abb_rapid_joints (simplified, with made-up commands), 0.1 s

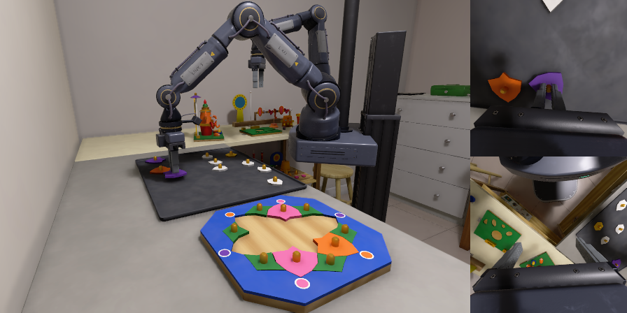R joints -30 10 4 107 -18 75 41, 342 -91 281, 0 0 -100, 0 100 0, 110. L joints 17 43 -22 79 -2 49 16, 487 469 40, 0 0 -100, -72 69 0, 11. Torso joints 510. Base. Camera 56 1183 304, 29 -92 -27, -95 -30 -2
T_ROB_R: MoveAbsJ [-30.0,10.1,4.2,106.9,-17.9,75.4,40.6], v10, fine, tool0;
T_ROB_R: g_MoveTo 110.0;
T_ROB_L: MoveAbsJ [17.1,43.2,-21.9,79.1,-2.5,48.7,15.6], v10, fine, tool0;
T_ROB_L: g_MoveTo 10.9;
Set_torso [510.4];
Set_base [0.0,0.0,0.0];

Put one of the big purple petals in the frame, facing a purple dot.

T_ROB_L: MoveAbsJ [16.6,39.5,-23.0,81.4,-2.7,50.1,16.5], v150, fine, tool0;
T_ROB_L: g_MoveTo 0.2;
Set_base [0.0,-0.1,0.0];
